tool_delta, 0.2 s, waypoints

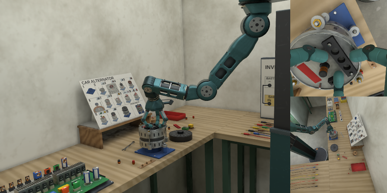R 30 416 1409, 1 100 -1, -23 -1 -97, 38, tips 0 -28 135, 24 14 136, -23 13 135. Base. Camera 552, -1 18 98, 100 6 0

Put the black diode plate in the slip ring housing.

R499499493500500500506t500497502i500500500m496502502 B500500500
